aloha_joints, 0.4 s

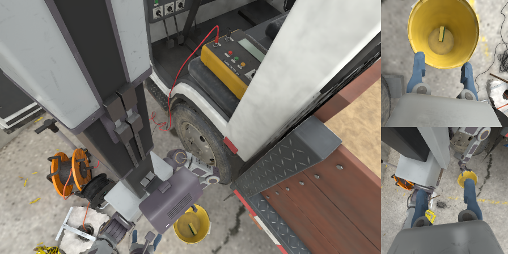R joints 159 49 75 94 -12 -102 141, 185 -135 1150, -32 55 -77, 86 50 0, 72. L joints 61 24 33 99 -8 49 111, 246 130 416, 40 -19 -90, -43 -90 0, 72. Torso joints 264. Base. Camera 252 -93 1988, -22 43 -88, 79 60 9
[1.058, 0.417, 0.578, 1.727, -0.138, 0.852, 1.934, 0.99, 2.776, 0.854, 1.311, 1.635, -0.205, -1.776, 2.458, 1.00, 0.264, 0.000, 0.000, 0.000]

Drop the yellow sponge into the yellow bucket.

done
